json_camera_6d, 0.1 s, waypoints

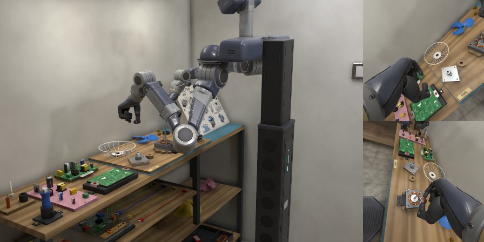R -56 -5 2032, 16 98 13, -88 20 -44, 8, tips 17 30 107, 18 62 108, 6 44 67, -10 41 60, -22 41 54. L -213 13 1745, 2 97 25, 71 16 -68, 12, tips 17 -28 107, 17 -66 108, 6 -43 74, -10 -41 66, -21 -39 60. Base. Camera 1476, -2 -97 -24
{"right": {"position": [-0.056, -0.005, 2.032], "rotation": [0.453, 0.043, -0.890, -0.877, 0.201, -0.437], "gripper": 0.008, "thumb": [0.017, 0.030, 0.107], "index": [0.018, 0.062, 0.108], "middle": [0.006, 0.044, 0.067], "ring": [-0.010, 0.041, 0.060], "little": [-0.022, 0.041, 0.054]}, "left": {"position": [-0.213, 0.013, 1.745], "rotation": [0.701, -0.189, 0.687, 0.713, 0.159, -0.683], "gripper": 0.012, "thumb": [0.017, -0.028, 0.107], "index": [0.017, -0.066, 0.108], "middle": [0.006, -0.043, 0.074], "ring": [-0.010, -0.041, 0.066], "little": [-0.021, -0.039, 0.060]}, "base": [0.000, 0.000, 0.000]}

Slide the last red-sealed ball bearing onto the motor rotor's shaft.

{"right": {"position": [-0.082, 0.021, 2.014], "rotation": [0.581, 0.014, -0.814, -0.792, 0.239, -0.561], "gripper": 0.000, "thumb": [0.017, 0.032, 0.105], "index": [0.018, 0.058, 0.107], "middle": [0.006, 0.044, 0.066], "ring": [-0.010, 0.042, 0.058], "little": [-0.021, 0.041, 0.053]}, "left": {"position": [-0.213, 0.013, 1.746], "rotation": [0.701, -0.190, 0.687, 0.713, 0.159, -0.683], "gripper": 0.012, "thumb": [0.017, -0.028, 0.107], "index": [0.018, -0.065, 0.108], "middle": [0.006, -0.043, 0.073], "ring": [-0.010, -0.040, 0.066], "little": [-0.021, -0.039, 0.060]}, "base": [0.000, 0.000, 0.000]}
